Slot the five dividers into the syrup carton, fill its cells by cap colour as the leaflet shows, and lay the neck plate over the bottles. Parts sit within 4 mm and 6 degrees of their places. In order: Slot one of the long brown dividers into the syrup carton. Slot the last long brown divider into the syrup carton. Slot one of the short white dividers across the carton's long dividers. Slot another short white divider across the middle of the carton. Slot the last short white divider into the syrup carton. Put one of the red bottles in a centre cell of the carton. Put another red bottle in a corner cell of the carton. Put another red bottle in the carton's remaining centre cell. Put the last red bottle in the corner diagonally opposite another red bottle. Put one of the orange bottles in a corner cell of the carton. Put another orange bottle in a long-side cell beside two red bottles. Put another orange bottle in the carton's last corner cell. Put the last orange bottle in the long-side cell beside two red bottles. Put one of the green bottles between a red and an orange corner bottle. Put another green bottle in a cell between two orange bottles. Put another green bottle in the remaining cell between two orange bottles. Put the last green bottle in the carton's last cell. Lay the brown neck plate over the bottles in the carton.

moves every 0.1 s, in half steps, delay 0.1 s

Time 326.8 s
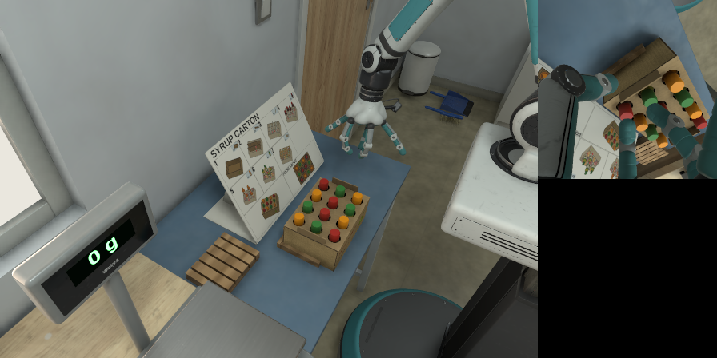C544 R569676456493598480447479418040t500472647i612464629m517523647r484522647l387463629e611530426

done
